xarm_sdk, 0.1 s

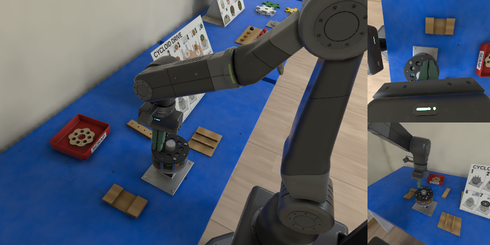R 463 9 159, -3 15 -99, 99 15 0, 3. Base. Camera 220 444 736, 27 -67 -69, -89 -45 9
arm.set_servo_cartesian([463.3, 8.8, 159.3, -179.8, -8.7, 98.3])
arm.set_gripper_position(23)
base.move(0.0, 0.0, 0.0)

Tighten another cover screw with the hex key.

arm.set_servo_cartesian([488.4, 7.3, 158.8, -180.2, -8.7, 79.9])
arm.set_gripper_position(3)
